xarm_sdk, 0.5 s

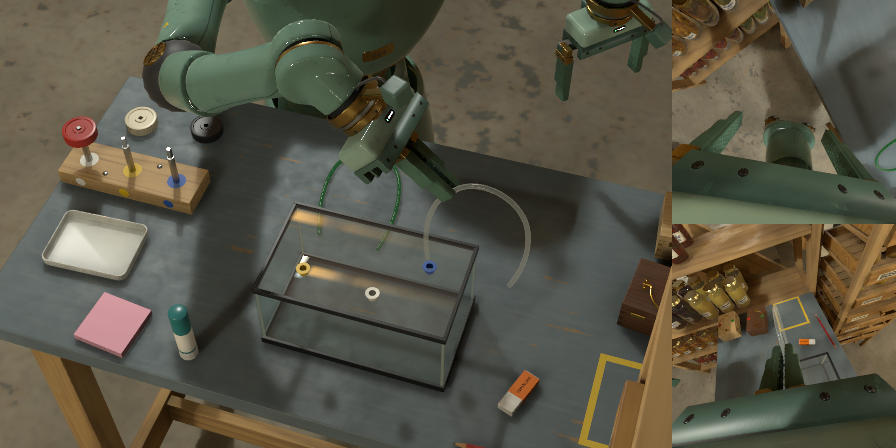R 741 -194 280, 59 49 -65, 64 -77 0, 5. L 547 163 124, 0 0 -100, 0 -100 0, 110. Camera 1459 -608 1245, -59 23 -78, 42 90 -6
right.set_servo_cartesian([740.8, -194.1, 280.4, -179.9, -49.8, 39.7])
right.set_gripper_position(36)
left.set_servo_cartesian([546.9, 162.6, 124.1, -180.0, 0.1, 0.0])
left.set_gripper_position(850)

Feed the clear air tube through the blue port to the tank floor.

right.set_servo_cartesian([743.6, -191.0, 278.0, -179.9, -49.9, 39.6])
right.set_gripper_position(0)
left.set_servo_cartesian([546.8, 162.6, 124.1, -180.0, 0.0, 0.0])
